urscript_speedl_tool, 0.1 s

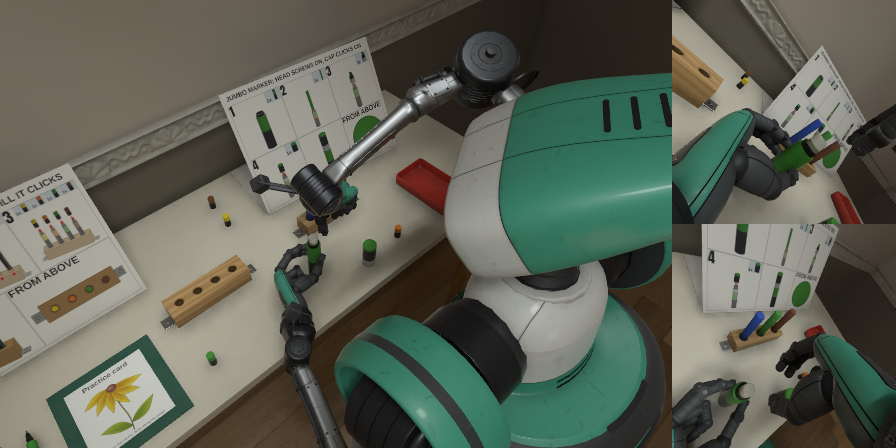R -25 703 617, 1 100 1, 23 -1 97, 30, tips 15 25 124, 23 71 125, 6 70 125, -10 40 66, -21 39 59. L -58 793 605, 56 0 83, 83 0 -56, 22, tips 15 -27 124, 24 -65 125, 4 -65 125, -11 -43 56, -22 -42 51. Base. Camera 1663, -1 75 66, 100 1 0

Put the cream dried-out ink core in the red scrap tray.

speedl(in_tool([0.076, -0.044, -0.006, 0.00, 0.03, 0.25]), a=5) # right
rq_move(170) # right
set_thumb([-0.008, -0.024, 0.013]) # right
set_index([0.000, 0.000, 0.000]) # right
set_middle([0.002, 0.007, 0.012]) # right
set_ring([0.000, 0.000, 0.000]) # right
set_little([0.000, 0.000, 0.000]) # right
speedl(in_tool([0.000, 0.000, 0.000, 0.00, 0.00, 0.00]), a=5) # left
rq_move(234) # left
set_thumb([-0.012, 0.001, 0.005]) # left
set_index([0.000, 0.000, 0.000]) # left
set_middle([0.000, 0.013, -0.009]) # left
set_ring([0.000, 0.000, 0.000]) # left
set_little([0.000, 0.000, 0.000]) # left
set_base([0.000, 0.000, 0.00])
